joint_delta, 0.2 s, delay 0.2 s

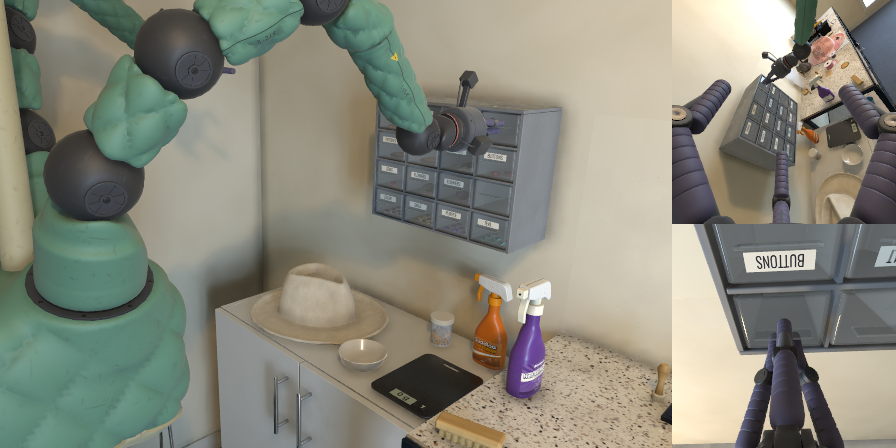R joints 8 29 17 88 -12 -44 138, 799 -274 596, 100 -1 0, 0 87 -50, 8. L joints 28 5 7 102 63 93 40, 462 217 726, 21 -98 -7, -94 -18 -30, 102. Torso joints 462. Camera -207 -887 722, 65 70 -29, 74 -68 2

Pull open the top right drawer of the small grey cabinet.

R503466514542499479497492 L501496500503500501499500
